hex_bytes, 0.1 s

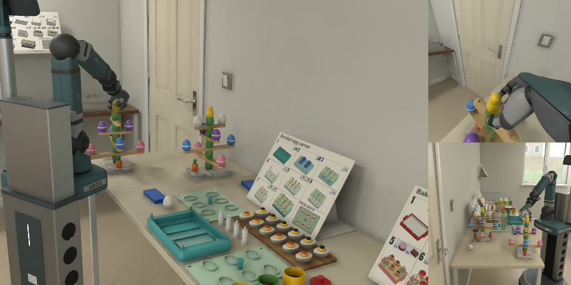R -438 456 2162, -36 84 40, 74 0 67, 29, tips 15 17 124, 15 79 125, 6 43 73. Base. Camera 745, 1 27 96, 100 -3 0

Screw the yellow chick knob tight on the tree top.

800800800800800800B74800800800800800800800800800800800800
